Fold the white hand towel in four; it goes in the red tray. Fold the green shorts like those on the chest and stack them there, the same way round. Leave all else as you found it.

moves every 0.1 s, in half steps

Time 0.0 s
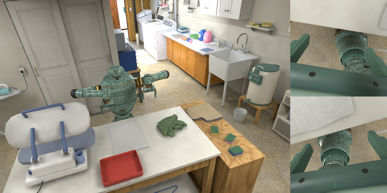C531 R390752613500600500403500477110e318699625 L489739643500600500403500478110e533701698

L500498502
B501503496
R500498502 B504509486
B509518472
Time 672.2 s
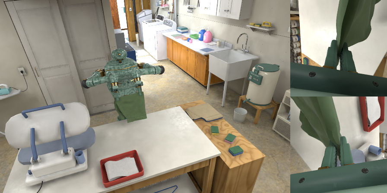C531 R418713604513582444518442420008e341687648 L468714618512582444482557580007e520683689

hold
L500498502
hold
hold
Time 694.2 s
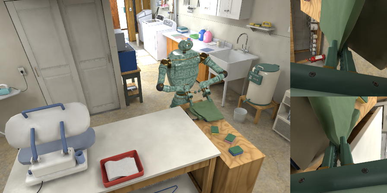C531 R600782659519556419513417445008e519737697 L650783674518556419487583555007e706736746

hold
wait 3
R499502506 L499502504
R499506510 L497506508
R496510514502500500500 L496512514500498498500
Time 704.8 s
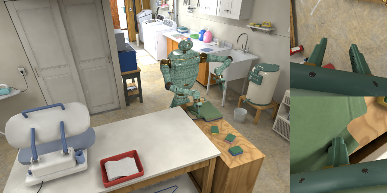C531 R612790632511587452520450416000e542734693 L692765702513582445481557580045e733709786

R488500498
R488500498
R488502498
R490504501
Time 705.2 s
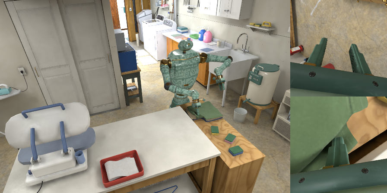C531 R609791631511587452520450416000e540734693 L692765702513582445481557580045e733709786

R490504501
R488502498
R488502498
R488504498
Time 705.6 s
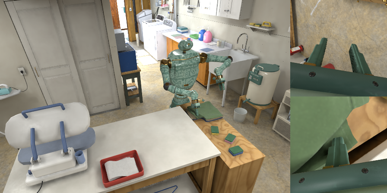C531 R607791631511587452520450416000e538735693 L692765702513582445481557580045e733709786

R488504498
R488504498
R488504500
R488504500
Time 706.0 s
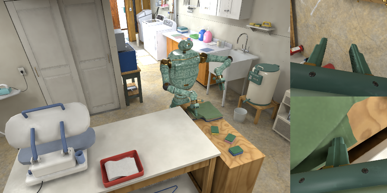C531 R605792631511587452520450416000e536735694 L692765702513582445481557580045e733709787

R488504498
R486504498
R486504498
R486506498
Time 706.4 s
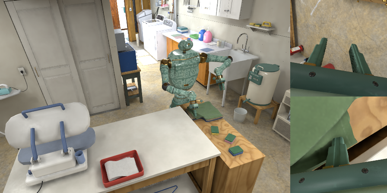C531 R603793630512587451520450416000e534735694 L692765702513582444481557580045e733709787

R486506498
R500500500500500500500
hold
hold
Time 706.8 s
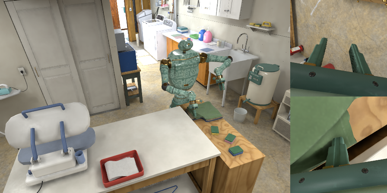C531 R602793630512587451520450416000e534735694 L692765702513582445481557580045e733709786

hold
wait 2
R496496499500500502500
R490486499
R486470498
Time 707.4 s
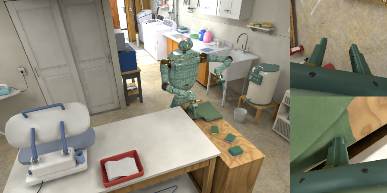C531 R601792630511587451521450416000e533735694 L692765702513582445481557580045e733709786

R484458500
R485456506498500500500
R486456510
R490456515496502499500
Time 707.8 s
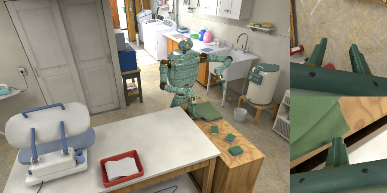C531 R598783631511586450520449416000e528732693 L692765702513582444481557580045e733709787

R491458519494500499500
R488462525492500499500
R490466529492500499500
R490470531490500497500
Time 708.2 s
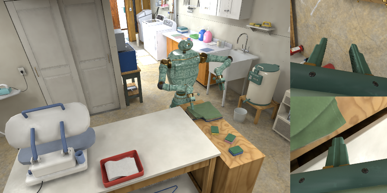C531 R596775636512583446520444419000e522730693 L692765702513582444481557580045e733709787

R491472533490500497500
R494478529492500499500
R495484521494500499500
R498492512496500499500
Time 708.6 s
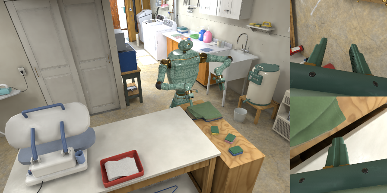C531 R594770642514579441519439423000e517730694 L692765702513582444481557580045e733709787

hold
hold
R489494507502500500540 L500498502500500500540
R475486517502500500540 L502494502500500500540
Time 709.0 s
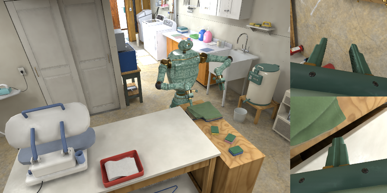C531 R594770643513579440519439423000e516730694 L692765702513582445481557580045e733709787

R460476527504500501540 L502490502500500500540
R451470533506500501540 L501490504502500500528
R447466535506500501540 L501490504
R445466535506500501531 L502490502
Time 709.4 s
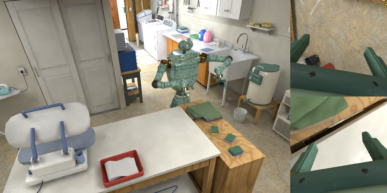C531 R584764649513581443519441421090e506727697 L693763703513583445481556580110e733708787

R444468536506500501500 L504488503
R446468537506500501500 L503488505
R444468536506502503500 L503488505502500500500
R444468536506502503500 L502490502
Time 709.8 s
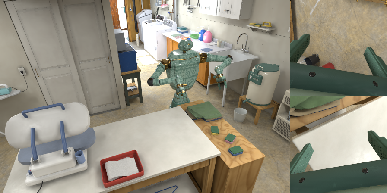C531 R572757657513583446519444419110e495721701 L693761703513583446481556581110e733707788

R447466535506500501500 L502490502
R446466537506500501500 L502490502
R446468537506500501500 L501488504502500500500
R447468535506500501500 L503490505
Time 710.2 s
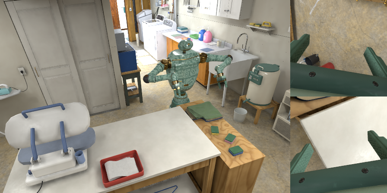C531 R562751664512585448520447418110e484714708 L694759704513583446481555581110e733706789

R455474530506500501500 L504492503
R467480522 L502494500
R482490510504500501500
R495496503 L500498500
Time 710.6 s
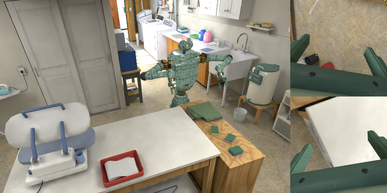C531 R554746670512586451520449416110e477709714 L694757704512584447481555581110e733706789

hold
hold
hold
hold
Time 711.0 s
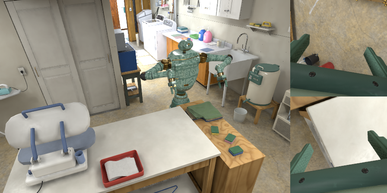C531 R554746670512587452520450416110e478709714 L694757704513584447481555581110e733706789

hold
hold
hold
hold
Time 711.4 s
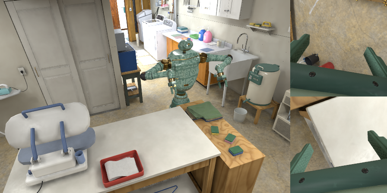C531 R554746670512587452520450416110e478709714 L694757704513584447481555581110e733706789

done
